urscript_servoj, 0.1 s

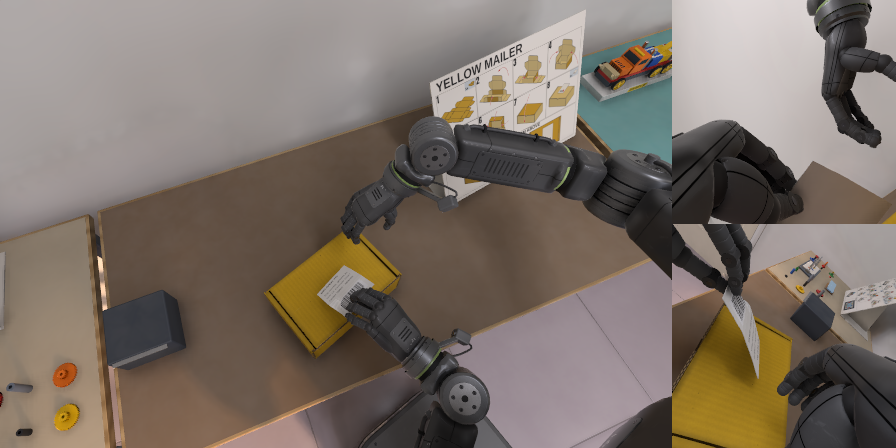R joints 55 38 -60 93 84 -67 -33, 517 -87 167, -3 1 -100, 23 97 1, 50, tips 13 9 104, 17 71 105, 3 71 105, -10 71 102, -23 73 92. L joints -1 8 -58 114 96 70 -111, 427 10 182, 81 20 -55, -56 -4 -83, 0, tips 13 -35 104, 17 -45 105, 5 -42 105, -11 -39 101, -23 -40 92. Torso joints 773. Base. Camera 296 134 793, 39 -25 -89, -59 -81 -3
servoj([0.9639, 0.6575, -1.0430, 1.6231, 1.4722, -1.1631, -0.5745]) # right
rq_move(97) # right
set_thumb([0.013, 0.009, 0.104]) # right
set_index([0.017, 0.071, 0.105]) # right
set_middle([0.003, 0.071, 0.105]) # right
set_ring([-0.010, 0.071, 0.102]) # right
set_little([-0.023, 0.073, 0.092]) # right
servoj([-0.0234, 0.1422, -1.0136, 1.9931, 1.6671, 1.2213, -1.9360]) # left
rq_move(255) # left
set_thumb([0.013, -0.035, 0.104]) # left
set_index([0.017, -0.045, 0.105]) # left
set_middle([0.005, -0.042, 0.105]) # left
set_ring([-0.011, -0.039, 0.101]) # left
set_little([-0.023, -0.040, 0.092]) # left
set_torso([0.773])
set_base([0.000, 0.000, 0.0000])

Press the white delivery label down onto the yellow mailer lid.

servoj([0.9641, 0.6569, -1.0431, 1.6216, 1.4724, -1.1632, -0.5751]) # right
set_thumb([0.013, 0.008, 0.104]) # right
set_index([0.018, 0.071, 0.105]) # right
servoj([0.0079, 0.1471, -0.9947, 1.9645, 1.7008, 1.1902, -1.9521]) # left
set_thumb([0.013, -0.045, 0.101]) # left
set_index([0.017, -0.038, 0.102]) # left
set_middle([0.004, -0.036, 0.102]) # left
set_base([0.000, 0.000, -0.0001])
